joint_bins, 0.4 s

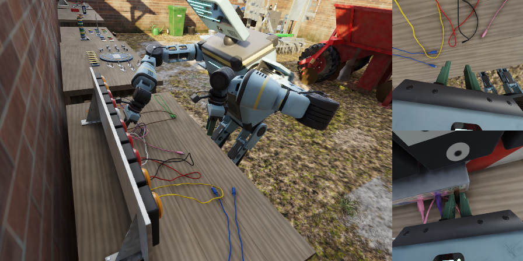R joints 113 15 -112 79 -123 58 -98, 649 -69 42, 54 -1 -84, -1 -100 0, 12. L joints 139 74 -101 129 -80 91 -150, 384 322 229, 8 -4 -100, -42 -91 0, 32. Torso joints 423. Base. Camera 785 871 686, -43 -70 -57, -88 47 9

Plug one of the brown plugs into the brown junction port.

132 132 123 145 123 132 142 0 128 129 128 130 128 128 129 75 129 128 128 128
